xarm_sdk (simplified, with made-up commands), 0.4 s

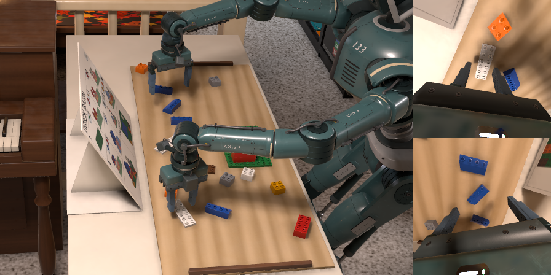R 628 -85 93, 0 1 -100, 87 49 0, 110. L 585 401 51, -1 -1 -100, -89 -46 1, 48. Base. Camera 653 1668 1189, -7 -80 -59, -100 2 9
right.set_servo_cartesian([628.3, -85.3, 92.7, 179.7, -0.2, 119.1])
right.set_gripper_position(847)
left.set_servo_cartesian([585.2, 401.1, 50.8, 179.4, 0.0, -62.8])
left.set_gripper_position(374)
base.move(0.0, 0.0, 0.0)

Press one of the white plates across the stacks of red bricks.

right.set_servo_cartesian([628.3, -85.3, 92.6, 179.7, -0.2, 119.1])
left.set_servo_cartesian([580.6, 397.1, 24.0, 179.3, 0.1, -62.8])
